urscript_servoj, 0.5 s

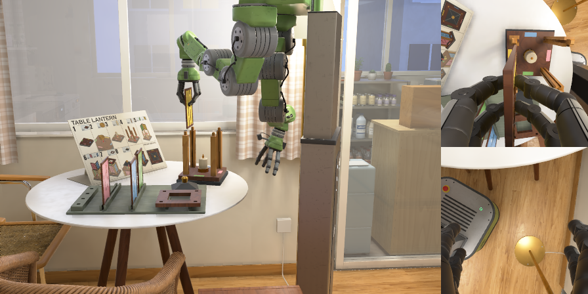R joints 89 -56 61 81 158 118 110, 158 -364 767, 30 18 -94, 52 -86 0, 126, tips 18 -74 147, 18 74 147, -18 74 147, -18 -74 147. L joints -47 37 60 14 57 -144 110, 463 -216 1065, 0 0 -100, -99 -11 0, 0, tips 18 5 145, 18 -9 146, -18 -8 146, -18 6 145. Torso joints 735. Base. Camera -265 1619 1295, 30 -93 -21, -95 -30 0
servoj([1.5616, -0.9859, 1.0582, 1.4201, 2.7555, 2.0558, 1.9177]) # right
rq_move(0) # right
set_thumb([0.018, -0.074, 0.147]) # right
set_index([0.018, 0.074, 0.147]) # right
set_middle([-0.018, 0.074, 0.147]) # right
set_ring([-0.018, -0.074, 0.147]) # right
servoj([-0.8233, 0.6473, 1.0449, 0.2391, 0.9887, -2.5055, 1.9246]) # left
rq_move(255) # left
set_thumb([0.018, 0.005, 0.145]) # left
set_index([0.018, -0.009, 0.146]) # left
set_middle([-0.018, -0.008, 0.146]) # left
set_ring([-0.018, 0.006, 0.145]) # left
set_torso([0.735])
set_base([0.000, 0.000, 0.0000])

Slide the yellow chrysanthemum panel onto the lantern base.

servoj([-0.8303, 0.5990, 1.0467, 0.2876, 0.9504, -2.4785, 1.8964]) # left
set_thumb([0.018, -0.021, 0.127]) # left
set_index([0.018, 0.032, 0.116]) # left
set_middle([-0.018, 0.033, 0.115]) # left
set_ring([-0.018, -0.033, 0.115]) # left
